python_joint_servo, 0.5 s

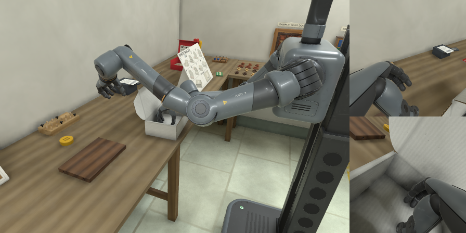R joints 30 16 -46 92 3 -77 53, 593 -10 799, 0 0 -100, 100 5 0, 43, tips 16 17 124, 26 76 125, 6 77 125, -15 78 121. L joints 57 30 -11 64 63 -79 18, 742 173 1015, -17 -52 -84, -98 20 7, 43, tips 17 -17 123, 26 -77 125, 6 -76 124, -15 -77 121. Torso joints 624. Base. Camera 194 951 1395, 31 -83 -47, -93 -36 2
right.servo_j([0.519, 0.271, -0.809, 1.611, 0.059, -1.336, 0.928])
right.gripper.move(0.043)
right.move_thumb(0.016, 0.017, 0.124)
right.move_index(0.026, 0.076, 0.125)
right.move_middle(0.006, 0.077, 0.125)
right.move_ring(-0.015, 0.078, 0.121)
left.servo_j([0.994, 0.524, -0.194, 1.112, 1.099, -1.374, 0.307])
left.gripper.move(0.043)
left.move_thumb(0.017, -0.017, 0.123)
left.move_index(0.026, -0.077, 0.125)
left.move_middle(0.006, -0.076, 0.124)
left.move_ring(-0.015, -0.077, 0.121)
torso.move(0.624)
base.move(0.000, 0.000, 0.000)

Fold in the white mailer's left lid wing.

right.servo_j([0.452, 0.311, -0.795, 1.684, 0.040, -1.359, 0.943])
right.move_thumb(0.017, 0.017, 0.123)
right.move_index(0.026, 0.079, 0.125)
right.move_middle(0.006, 0.076, 0.125)
left.servo_j([0.998, 0.490, -0.213, 1.136, 1.095, -1.381, 0.322])
left.gripper.move(0.044)
left.move_thumb(0.016, -0.016, 0.123)
base.move(0.014, 0.000, 0.050)
